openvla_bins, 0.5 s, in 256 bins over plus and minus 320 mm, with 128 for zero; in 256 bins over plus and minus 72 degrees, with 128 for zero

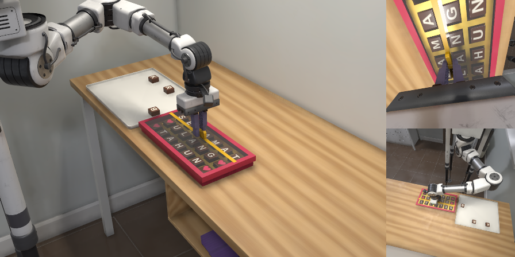R 18 6 1316, 5 87 49, -85 30 -44, 11. Base. Camera 706, -4 -87 -50

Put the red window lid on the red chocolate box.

128 129 128 128 128 128 62 128 128 128
